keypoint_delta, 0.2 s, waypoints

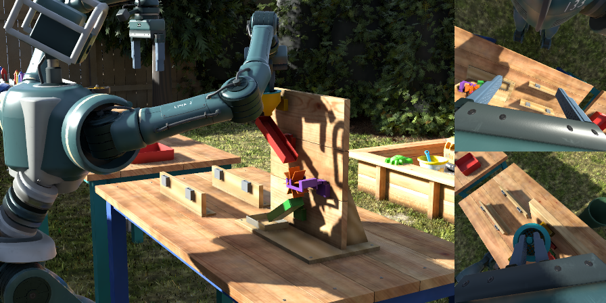R 107 184 1854, 7 80 59, 100 -4 -5, 15. L -214 123 1825, -1 100 0, -61 -1 80, 110. Base. Camera 594, 0 19 98, 100 1 0

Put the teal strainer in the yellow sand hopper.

R500498498493500500507500500 L500500500501500501501499501 B500501500
